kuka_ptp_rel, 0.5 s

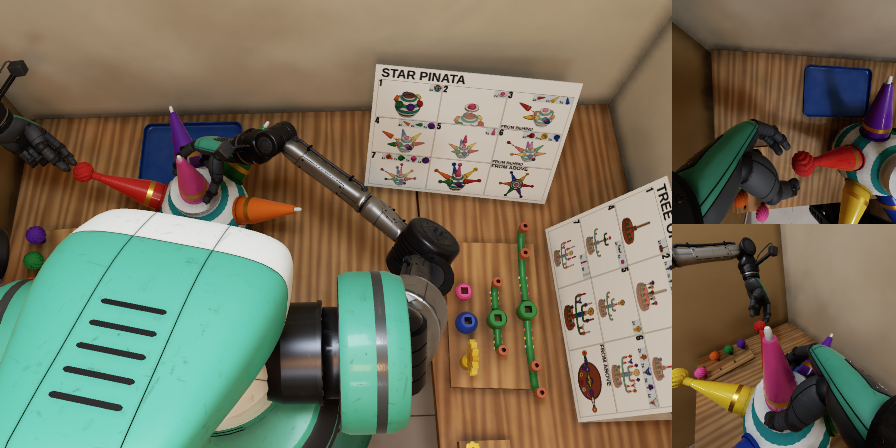R joints 42 22 -59 87 78 -50 12, 417 111 222, -44 49 -75, 75 67 0, 71, tips 15 5 125, 24 90 125, 6 91 125, -10 41 61, -22 40 55. L joints 48 40 -25 45 66 -101 27, 474 379 208, -56 -64 -52, -53 -21 82, 43, tips 15 -17 124, 24 -75 125, 6 -75 125, -10 -41 61, -21 -40 55. Torso joints 395. Base. Camera -131 -160 1312, 38 0 -92, -2 -100 0

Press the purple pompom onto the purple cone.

R: PTP_REL {A1 -6.26, A2 2.96, A3 0.22, A4 11.37, A5 -26.22, A6 5.54, A7 30.58}
R: GRIP(69.6)
R: SET_middle({middle_x -0.3, middle_y -1.2, middle_z 0.0})
R: SET_ring({ring_x 0.1, ring_y -0.9, ring_z 5.7})
R: SET_little({little_x -0.5, little_y 0.3, little_z 1.9})
L: PTP_REL {A1 -5.78, A2 4.98, A3 -2.10, A4 14.96, A5 -7.17, A6 -1.23, A7 19.22}
L: GRIP(47.4)
L: SET_thumb({thumb_x -0.1, thumb_y 2.9, thumb_z 0.0})
L: SET_index({index_x 0.0, index_y -1.5, index_z 0.0})
L: SET_middle({middle_x 0.1, middle_y -2.6, middle_z 0.1})
L: SET_ring({ring_x 0.1, ring_y 0.9, ring_z 5.7})
L: SET_little({little_x -0.2, little_y 1.4, little_z 5.0})
